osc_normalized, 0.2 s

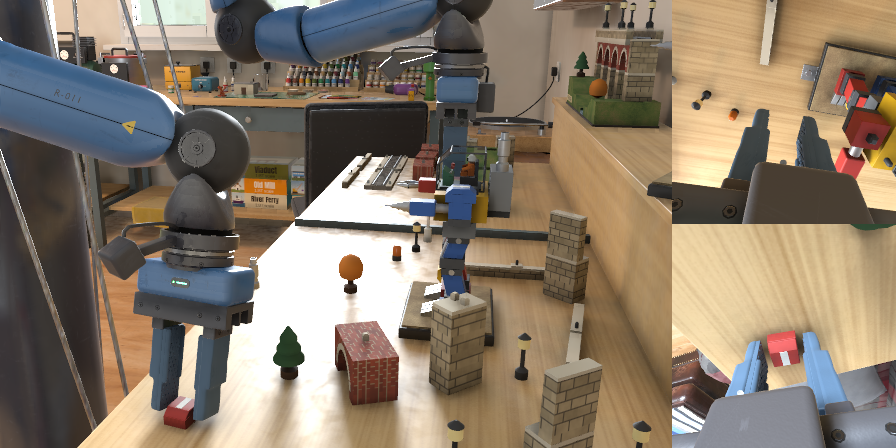R 222 -263 818, -5 -26 -96, 99 -17 0, 33. L 441 120 957, 0 0 -100, 0 -100 0, 27. Base. Camera 461 -747 1138, -19 94 -29, 98 20 0

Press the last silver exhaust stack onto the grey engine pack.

[0.000, 0.000, 0.000, 0.000, 0.000, 0.000, 0.25, 0.000, 0.000, 0.000, 0.000, 0.000, 0.000, 0.43, 0.000, 0.000, 0.000]
